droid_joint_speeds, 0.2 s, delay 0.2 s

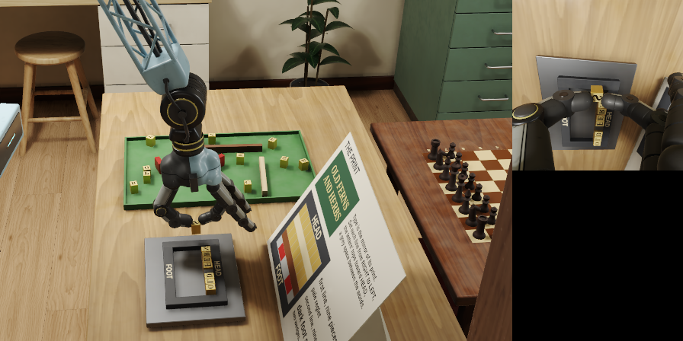R joints 1 25 3 129 -1 22 -10, 568 19 74, 7 2 -100, 98 21 7, 10, tips 0 -19 158, 30 105 172, 0 15 160, -30 104 173. Torso joints 514. Camera 698 -1245 1030, -1 84 -55, 100 3 3

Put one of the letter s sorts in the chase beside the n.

[0.01, 0.01, -0.01, -0.01, 0.00, 0.00, -0.01, 1.00, 0.000, 0.000, 0.000, 0.000, -0.008, 0.004, 0.000, 0.000, 0.000, 0.000, 0.000, 0.000, 0.000]
